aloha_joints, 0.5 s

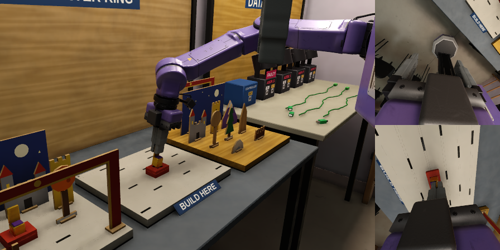R joints 93 27 67 72 74 73 144, 622 -146 919, 15 5 -99, 87 -48 11, 4. L joints 151 56 62 119 88 120 -164, 369 210 1241, 0 0 -100, 0 -100 0, 94. Torso joints 819. Base. Camera 395 660 1283, 17 -93 -33, -98 -19 4
[2.641, 0.985, 1.079, 2.078, 1.537, 2.102, -2.866, 1.00, 1.616, 0.467, 1.167, 1.265, 1.299, 1.268, 2.515, 0.04, 0.819, 0.000, 0.000, 0.000]

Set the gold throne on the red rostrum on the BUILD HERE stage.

[2.641, 0.985, 1.080, 2.079, 1.538, 2.102, -2.865, 1.00, 1.621, 0.488, 1.163, 1.305, 1.287, 1.261, 2.539, 0.00, 0.819, 0.000, 0.000, 0.000]
